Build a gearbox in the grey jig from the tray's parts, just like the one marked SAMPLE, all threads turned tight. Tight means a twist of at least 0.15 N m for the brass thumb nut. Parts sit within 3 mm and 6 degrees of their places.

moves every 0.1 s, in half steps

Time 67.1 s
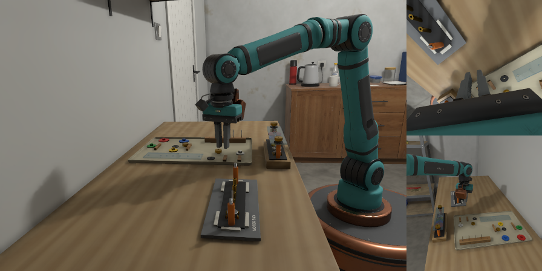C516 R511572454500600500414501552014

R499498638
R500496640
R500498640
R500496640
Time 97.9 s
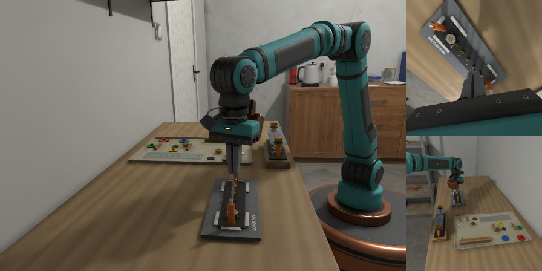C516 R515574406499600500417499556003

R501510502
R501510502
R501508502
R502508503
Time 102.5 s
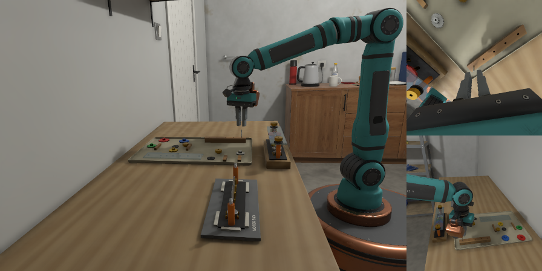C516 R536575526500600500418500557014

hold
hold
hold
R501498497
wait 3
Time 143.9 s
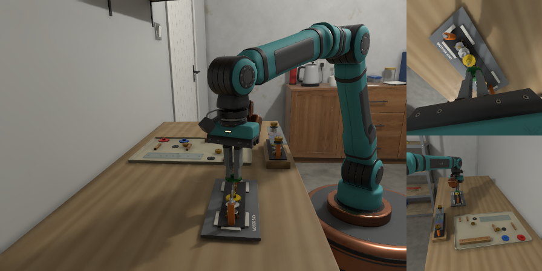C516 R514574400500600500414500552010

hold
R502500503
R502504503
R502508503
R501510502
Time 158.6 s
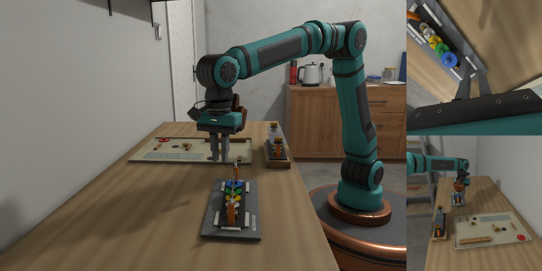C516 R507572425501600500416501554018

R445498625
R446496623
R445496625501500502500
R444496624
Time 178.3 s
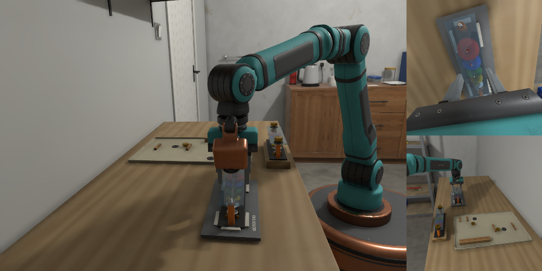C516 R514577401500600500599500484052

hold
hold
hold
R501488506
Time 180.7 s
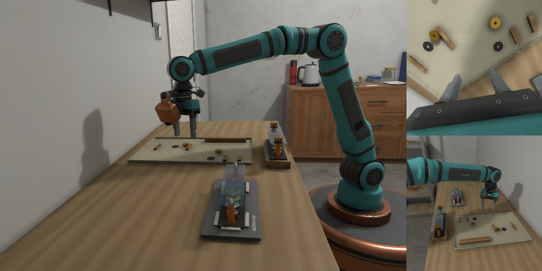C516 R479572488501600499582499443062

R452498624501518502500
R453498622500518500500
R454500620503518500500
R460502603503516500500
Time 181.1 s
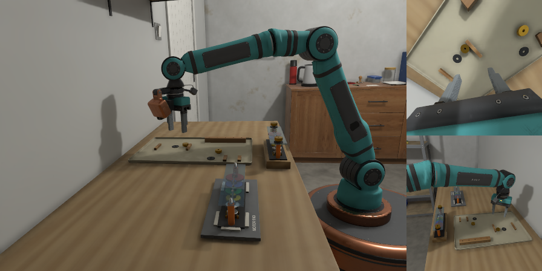C516 R471572509500600499575499434062

R472512578501512502500
R484514545
hold
R500502506
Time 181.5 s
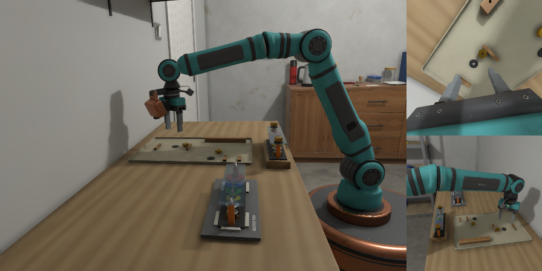C516 R467575519500600499572500430062

hold
hold
R503518500500500500475
R503542500
R503570500
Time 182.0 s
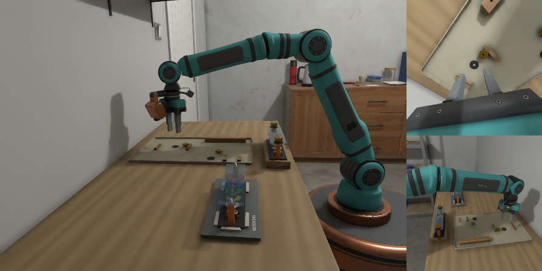C516 R467577519500600500572500430037

R503582500
R503574500
R503554500
R501528501
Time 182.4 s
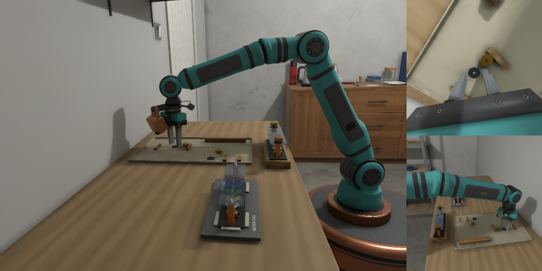C516 R467590519500600500572500430037

hold
hold
R501498499
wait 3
R503498500500500500463
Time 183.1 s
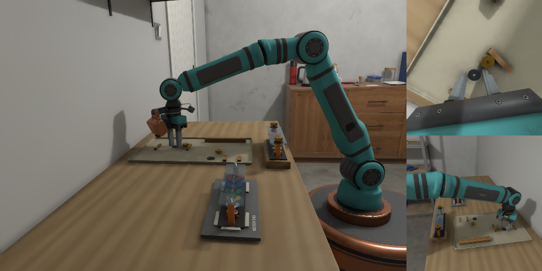C516 R467592519500600500572500430037

hold
hold
hold
R500486500
R500464500
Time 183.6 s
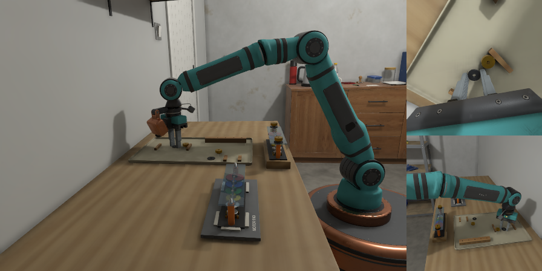C516 R467592519500600500572500430028

R501430499
R504396499
R510390476
R521408438
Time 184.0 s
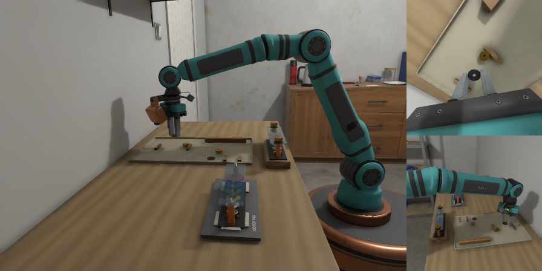C516 R467580519500600500572500430028

R531442400
R538472376
R543488366
R543494363
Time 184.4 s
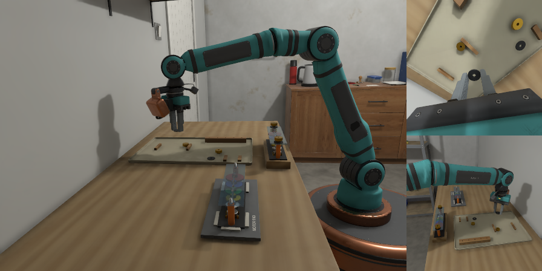C516 R472571503500600500572500430028

R543494363
R544494365
R544494365
R544494365
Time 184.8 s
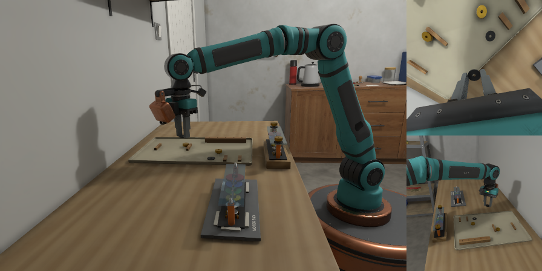C516 R480570477500600500572500430028

R543496363
R543496363
R543496363500498500500
R543494366
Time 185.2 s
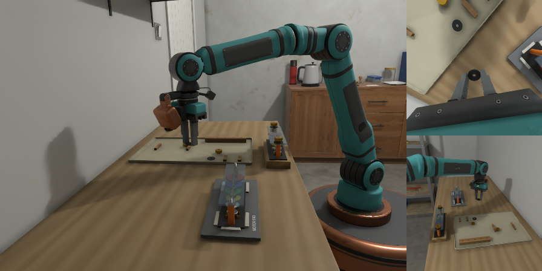C516 R487570453500600501572500430028

R543494366
R544494367
R543494365
R543494365
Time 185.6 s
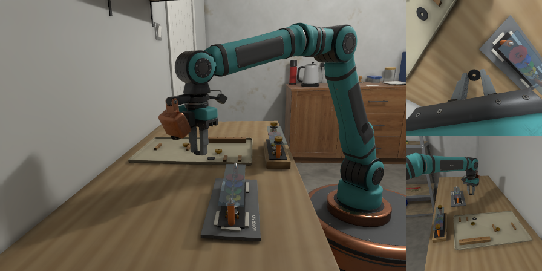C516 R494569430500600501572501431028

R543494365
R544494367
R544494367
R543494365
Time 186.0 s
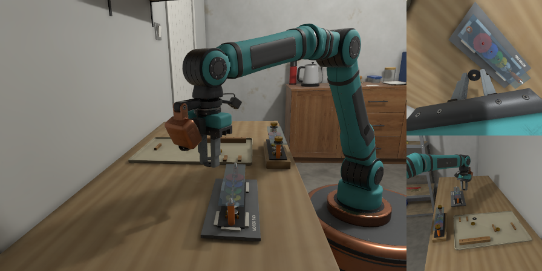C516 R501569407500600501572501431028

R543494368
R541496369
R538496383
R532494409499498499500
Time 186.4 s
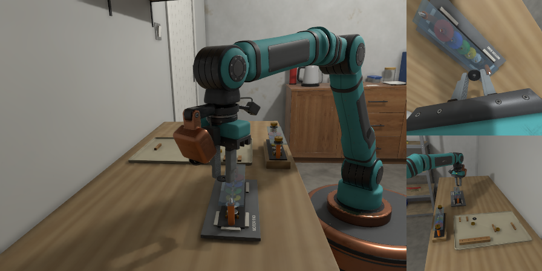C516 R508568384500600501572501431028

R521496441
R511494473
hold
hold
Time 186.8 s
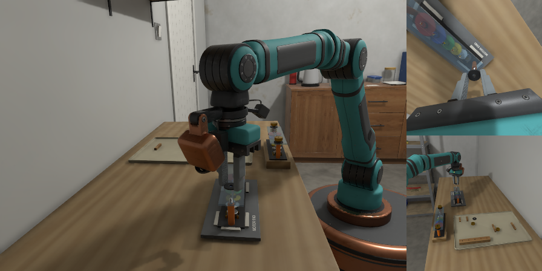C516 R510568376500600500573500432028

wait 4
R501496504
hold
hold
hold
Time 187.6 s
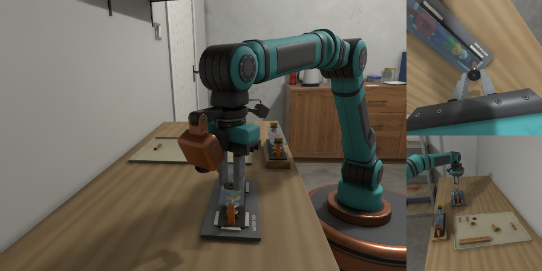C516 R510568376500600500573500432028

hold
R501500501
R501504501
R501508501
R501510501
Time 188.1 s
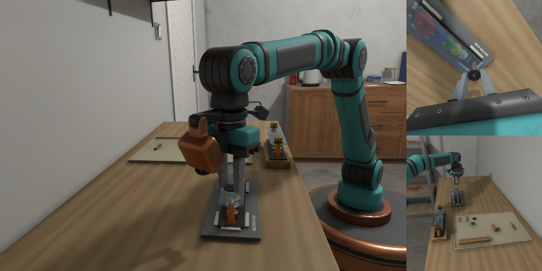C516 R510569376501600500573500432028

R501510501
R501510501
R501510501
R501512501
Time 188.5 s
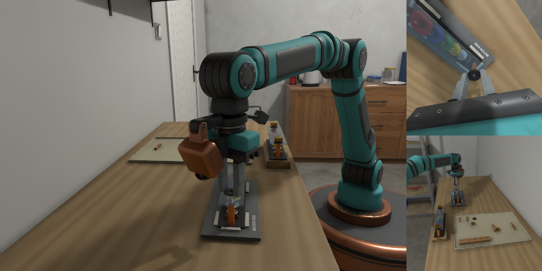C516 R510572376500600500573500432028

R501512501
R501512501
R501510501
R501510501
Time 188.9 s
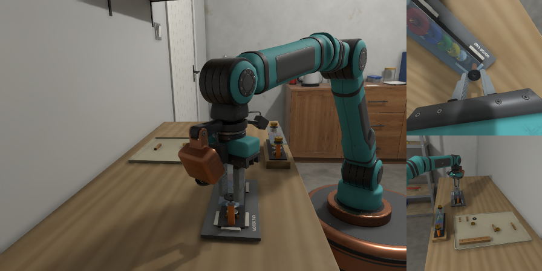C516 R510574376501600500573500432028

R501510501
R503510503
R503508503
hold
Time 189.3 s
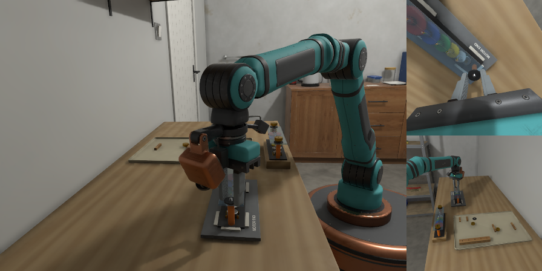C516 R510577376500600500573500432028

hold
R501498501
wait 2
R501498501499500501510
R501496501499500501508
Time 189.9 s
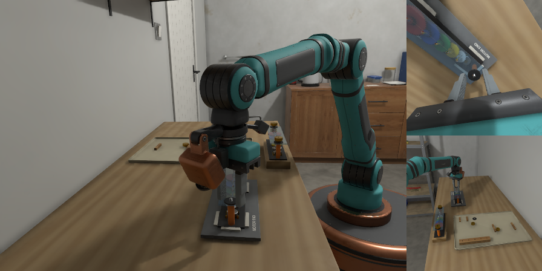C516 R510577376500600500573500432038

hold
R503492503
R503480509
R501468521
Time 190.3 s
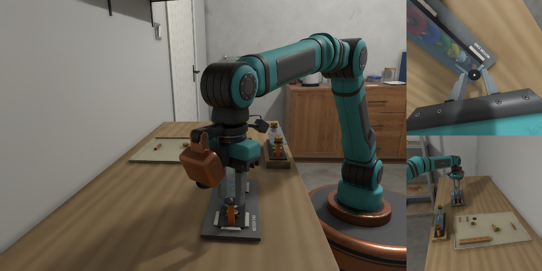C516 R510576376500600500573500432036

R497468555
R493478592
R492488620
R492494631
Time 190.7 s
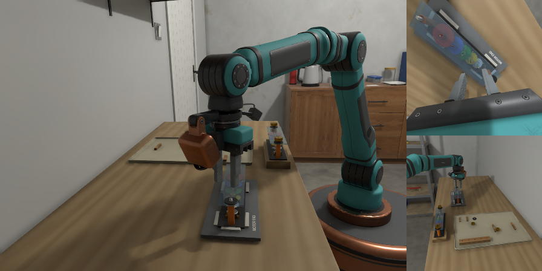C516 R509572389500600500573500432036

R493496633
R491498634
R492496634
R492496634
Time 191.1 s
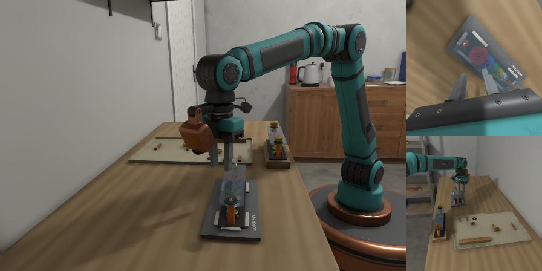C516 R507572414500600499573500432036

R493496633
R490496633
R490496633
R490496633
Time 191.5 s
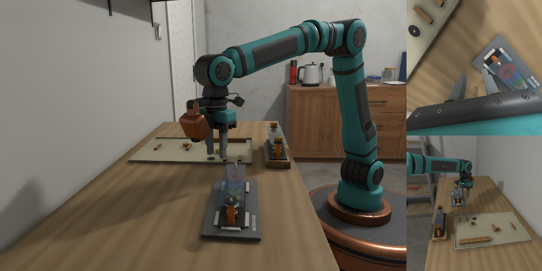C516 R506572434500600499573500432036

R493496633
R493496633
R493496633
R490496633
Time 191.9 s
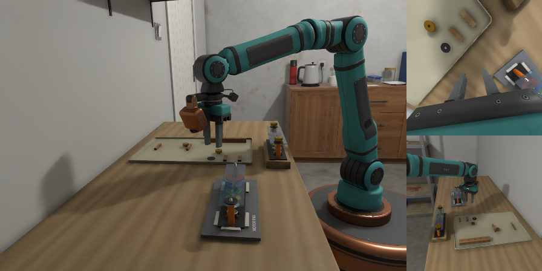C516 R504572459500600499573499432036

R492498631501498499500
R492500623
R495508597
R497514565501500501500
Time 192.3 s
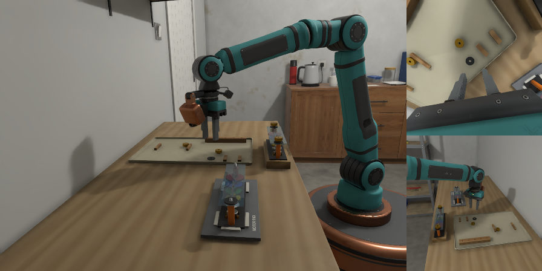C516 R502573478501600499574499432036

R500512533
R501506513
R500500503
hold
hold
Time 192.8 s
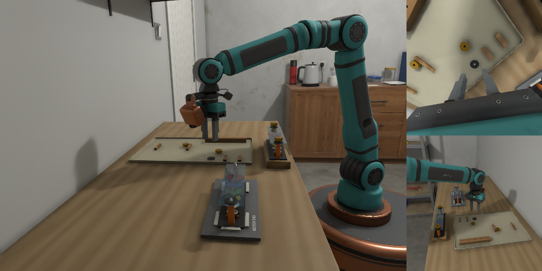C516 R502575481500600500573500432036

hold
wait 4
R503518500
R503542500
R503570500
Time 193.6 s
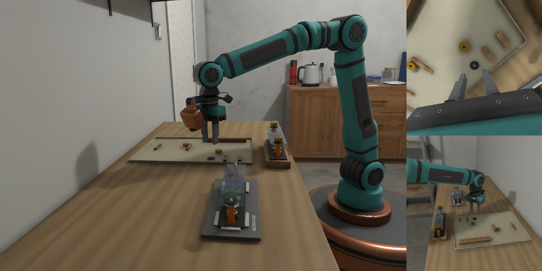C516 R502579481500600500573500432036

R503582500
R503574500
R503556500
R503530500
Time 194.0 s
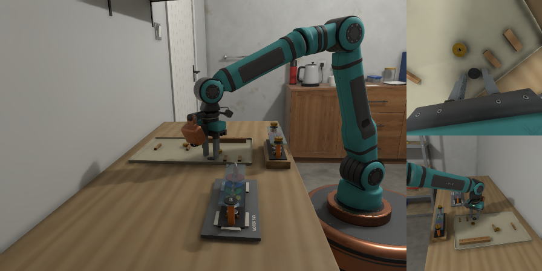C516 R502591481500600500573500432036

hold
hold
hold
R501498501500500500464
hold
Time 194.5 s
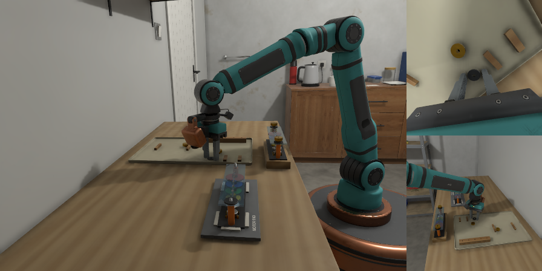C516 R503592481500600500573500432028

hold
hold
R501494501
R501478501
R501454501
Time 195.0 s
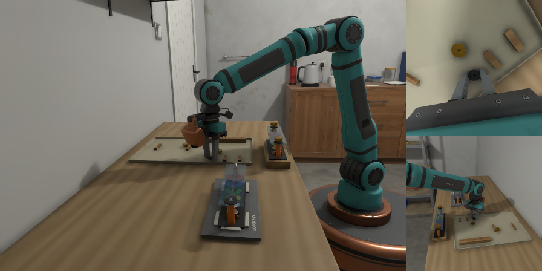C516 R503591481500600500573500432028

R501420501
R503396494
R511398468
R520416436
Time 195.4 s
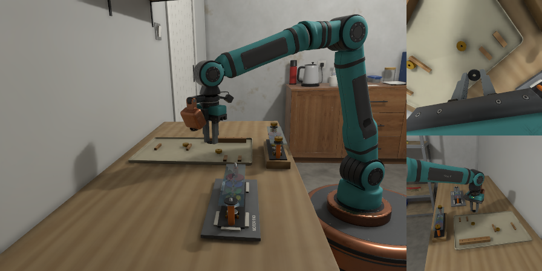C516 R503575478500600500573500432028

R529446402
R533470385
R537486376
R538490373
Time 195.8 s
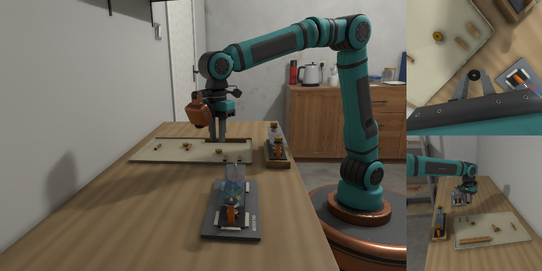C516 R509570459500600501573500432028

R538492373
R538492373
R537492375
R536492383
